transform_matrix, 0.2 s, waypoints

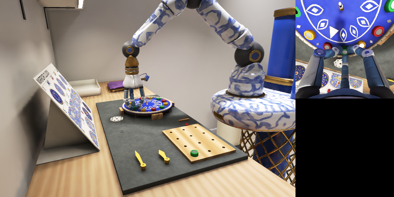R 532 -170 883, 1 0 -100, 6 100 0, 13, tips 0 -14 144, 12 7 145, -13 9 145. Base. Camera 741 656 1176, -30 -91 -29, -94 33 -4
matrix: -0.998 0.056 0.006 0.532 0.056 0.998 0.003 -0.170 -0.006 0.004 -1.000 0.883; gripper: 0.013; thumb: 0.000 -0.014 0.144; index: 0.012 0.007 0.145; middle: -0.013 0.009 0.145
base: 0.000 0.000 0.000

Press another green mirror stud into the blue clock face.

matrix: -0.998 0.056 0.007 0.532 0.056 0.998 0.003 -0.170 -0.007 0.003 -1.000 0.874; gripper: 0.042; thumb: 0.000 0.021 0.117; index: -0.029 -0.018 0.100; middle: 0.028 -0.017 0.100
